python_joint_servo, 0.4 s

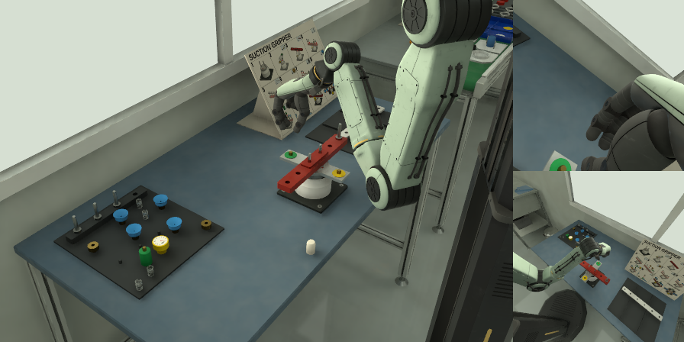R joints 59 2 128 20 -96 -26, 381 -330 190, 2 -2 -100, 91 -42 2, 20, tips 20 37 148, 31 76 150, 8 75 150, -13 48 80. Torso joints 737. Base. Camera 202 921 916, 18 -80 -57, -98 -21 -1
arm.servo_j([1.026, 0.042, 2.226, 0.351, -1.678, -0.451])
arm.gripper.move(0.020)
arm.move_thumb(0.020, 0.037, 0.148)
arm.move_index(0.031, 0.076, 0.150)
arm.move_middle(0.008, 0.075, 0.150)
arm.move_ring(-0.013, 0.048, 0.080)
torso.move(0.737)
base.move(0.000, 0.000, 0.000)

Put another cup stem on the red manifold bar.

arm.servo_j([0.744, 0.064, 2.159, 0.185, -1.577, -0.250])
